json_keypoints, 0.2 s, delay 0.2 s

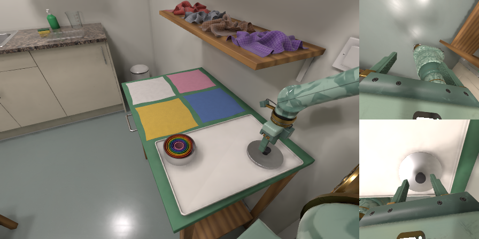R 297 -545 885, 0 0 -100, -1 -100 0, 56. L 320 218 914, 1 -1 -100, 0 -100 1, 110. Base. Head -33 42. Camera 137 -46 1378, 62 -40 -67, -54 -84 0
{"right": {"points": [297.5, -545.2, 1004.5, 297.5, -507.0, 884.7, 296.9, -582.6, 884.4]}, "left": {"points": [319.5, 218.7, 1033.7, 320.2, 152.6, 914.4, 320.3, 282.5, 913.1]}, "base": [0.0, 0.0, 0.000], "head": [-0.575, 0.734]}

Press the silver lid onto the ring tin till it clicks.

{"right": {"points": [295.3, -547.8, 1002.1, 294.8, -509.9, 882.2, 294.3, -585.5, 882.1]}, "left": {"points": [319.8, 218.8, 1033.7, 320.5, 152.7, 914.3, 320.6, 282.7, 913.1]}, "base": [-0.1, 0.0, 0.000]}
